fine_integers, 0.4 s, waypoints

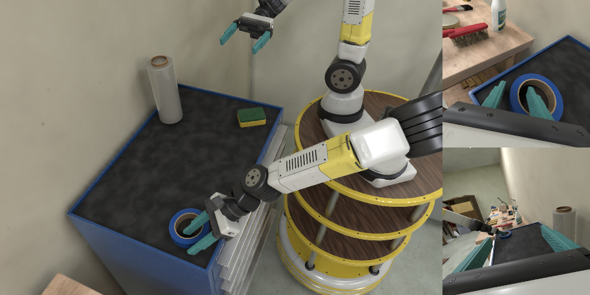R 451 -235 266, 71 69 -13, 70 -72 1, 110. L 731 273 20, 74 1 -67, 2 -100 1, 48. Camera 713 699 819, -13 -67 -73, -97 24 -5
45084,-23547,26561,-18936,-7807,-16747,11000,73116,27265,1968,-28651,-386,-12752,4823

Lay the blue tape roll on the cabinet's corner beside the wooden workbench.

45070,-23600,26553,-18933,-7797,-16749,11000,72820,27291,2690,-28594,-359,-12733,4823
